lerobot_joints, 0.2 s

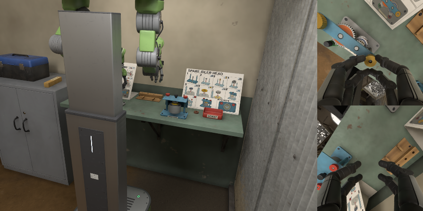R joints -10 -7 55 68 111 158 78, 495 -121 203, 0 0 -100, 72 69 0, 39, tips 18 -28 146, 18 28 146, -18 27 146, -18 -27 146. L joints -15 -40 72 72 132 131 -84, 392 116 139, 0 0 -100, 62 -79 0, 19, tips 20 18 146, 18 -18 145, -18 -5 146, -18 4 146. Torso joints 838. Base. Camera -987 -561 626, 89 25 -37, 28 -96 4
{"right_j1.pos": -10.5, "right_j2.pos": -6.8, "right_j3.pos": 55.1, "right_j4.pos": 68.2, "right_j5.pos": 111.1, "right_j6.pos": 158.1, "right_j7.pos": 77.9, "right_grip.pos": 31, "right_thumb_x.pos": 18.3, "right_thumb_y.pos": -27.8, "right_thumb_z.pos": 146.3, "right_index_x.pos": 18.4, "right_index_y.pos": 27.6, "right_index_z.pos": 146.1, "right_middle_x.pos": -18.4, "right_middle_y.pos": 27.0, "right_middle_z.pos": 146.5, "right_ring_x.pos": -18.4, "right_ring_y.pos": -27.3, "right_ring_z.pos": 146.4, "left_j1.pos": -15.2, "left_j2.pos": -39.5, "left_j3.pos": 71.7, "left_j4.pos": 72.1, "left_j5.pos": 132.2, "left_j6.pos": 130.8, "left_j7.pos": -84.4, "left_grip.pos": 15, "left_thumb_x.pos": 20.1, "left_thumb_y.pos": 17.7, "left_thumb_z.pos": 145.9, "left_index_x.pos": 18.4, "left_index_y.pos": -17.5, "left_index_z.pos": 145.0, "left_middle_x.pos": -18.4, "left_middle_y.pos": -5.2, "left_middle_z.pos": 145.5, "left_ring_x.pos": -18.4, "left_ring_y.pos": 4.3, "left_ring_z.pos": 145.9, "t1.pos": 837.8, "forward.pos": 0.0, "left.pos": 0.0, "turn_left.pos": 0.0}

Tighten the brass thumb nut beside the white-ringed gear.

{"right_j1.pos": -10.4, "right_j2.pos": -7.3, "right_j3.pos": 55.5, "right_j4.pos": 68.5, "right_j5.pos": 110.9, "right_j6.pos": 158.2, "right_j7.pos": 77.7, "right_grip.pos": 31, "right_thumb_x.pos": 18.2, "right_thumb_y.pos": -27.3, "right_thumb_z.pos": 146.3, "right_index_x.pos": 18.4, "right_index_y.pos": 27.2, "right_index_z.pos": 146.1, "right_middle_x.pos": -18.4, "right_middle_y.pos": 26.6, "right_middle_z.pos": 145.9, "right_ring_x.pos": -18.4, "right_ring_y.pos": -26.6, "right_ring_z.pos": 146.4, "left_j1.pos": -15.8, "left_j2.pos": -41.0, "left_j3.pos": 72.6, "left_j4.pos": 72.5, "left_j5.pos": 132.4, "left_j6.pos": 130.5, "left_j7.pos": -88.6, "left_grip.pos": 3, "left_thumb_x.pos": 18.6, "left_thumb_y.pos": -5.1, "left_thumb_z.pos": 135.3, "left_index_x.pos": 19.4, "left_index_y.pos": 12.5, "left_index_z.pos": 130.0, "left_middle_x.pos": -18.4, "left_middle_y.pos": 26.7, "left_middle_z.pos": 124.3, "left_ring_x.pos": -18.4, "left_ring_y.pos": -28.3, "left_ring_z.pos": 124.0, "t1.pos": 837.9, "forward.pos": -0.1, "left.pos": 0.0, "turn_left.pos": 0.0}
